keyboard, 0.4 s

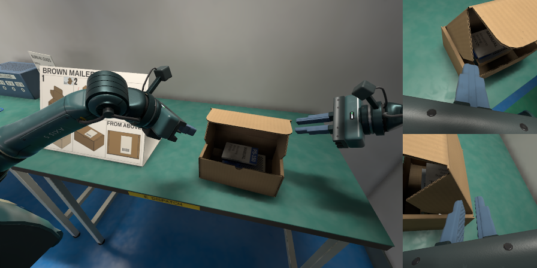R 263 265 387, -67 50 55, 27 -53 81, 16. L -29 265 367, 61 66 44, 59 0 -81, 0. Base. Head 20 37. Camera 451, 0 60 80, 100 0 0

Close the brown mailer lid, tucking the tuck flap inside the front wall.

R> a32 r35 w26 k15 e5 j2 x16 L> d44 r42 s21 k1 e4 j1
